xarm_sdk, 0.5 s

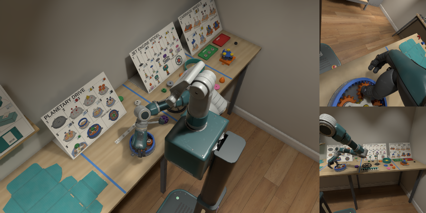R 316 -7 63, 0 -1 -100, -43 90 0, 42, tips 19 13 125, 24 70 125, 6 70 125, -10 40 66, -21 39 60. Base. Camera -151 525 1351, 35 -51 -79, -83 -56 0
arm.set_servo_cartesian([316.1, -7.4, 63.0, -179.7, -0.4, -154.3])
arm.set_gripper_position(369)
arm.move_thumb(19.2, 13.4, 125.3)
arm.move_index(23.8, 70.0, 125.4)
arm.move_middle(5.8, 70.2, 125.1)
arm.move_ring(-9.8, 40.0, 66.0)
arm.move_little(-21.1, 38.8, 59.9)
base.move(0.0, 0.0, 0.0)

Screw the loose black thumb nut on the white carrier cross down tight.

arm.set_servo_cartesian([346.3, 5.7, 62.6, -180.0, -0.3, -154.3])
arm.set_gripper_position(275)
arm.move_thumb(15.5, 23.4, 124.2)
arm.move_middle(5.8, 71.0, 124.9)
arm.move_ring(-9.8, 40.0, 66.1)
arm.move_little(-20.8, 38.7, 59.8)
base.move(-0.3, 0.3, 0.1)
